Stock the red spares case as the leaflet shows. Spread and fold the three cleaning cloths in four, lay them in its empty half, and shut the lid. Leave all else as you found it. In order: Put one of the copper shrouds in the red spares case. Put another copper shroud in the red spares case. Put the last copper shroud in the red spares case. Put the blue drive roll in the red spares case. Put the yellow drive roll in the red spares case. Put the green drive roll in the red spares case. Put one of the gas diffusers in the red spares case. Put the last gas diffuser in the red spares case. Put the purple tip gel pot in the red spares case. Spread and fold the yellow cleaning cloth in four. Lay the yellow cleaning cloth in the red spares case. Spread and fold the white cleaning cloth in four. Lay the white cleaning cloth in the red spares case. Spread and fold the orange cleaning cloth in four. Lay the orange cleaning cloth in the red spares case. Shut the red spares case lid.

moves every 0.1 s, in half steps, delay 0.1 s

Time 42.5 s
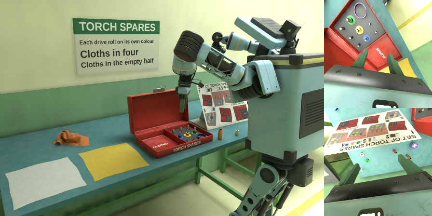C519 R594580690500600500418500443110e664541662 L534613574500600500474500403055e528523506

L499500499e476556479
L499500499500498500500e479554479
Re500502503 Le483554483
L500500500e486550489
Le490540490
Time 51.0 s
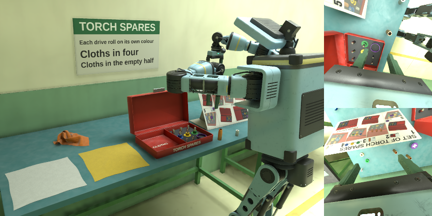C519 R594580690500600500418500443110e664541662 L578615599500600500557500418055e521568548

hold
hold
L520532497
L540566494
L550580493
L551576494
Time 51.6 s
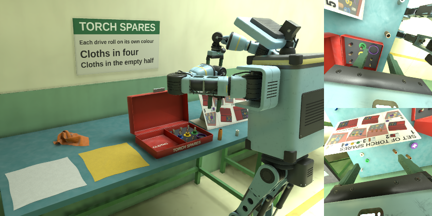C519 R594580689500600500418500443110e664541662 L582622599500600500557500418055e522572550

L551576494
L545572494500500500500
L527544496
L510514499
hold
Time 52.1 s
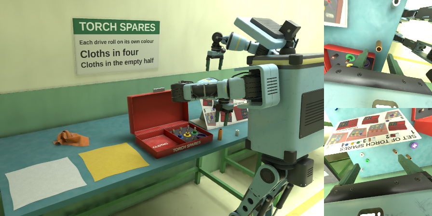C519 R594580690500600500418500443110e664541662 L594640597500600500557500418055e528584557

hold
L499524499e501506499
L500548497e504518496
L500560497
L499556499
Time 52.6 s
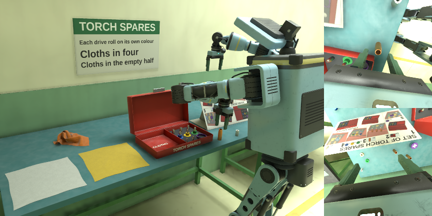C519 R594580690500600500418500443110e664541662 L594647597500600500558500418055e528586557

L500546497
L499534499
L500528500
L500526500
L500516500
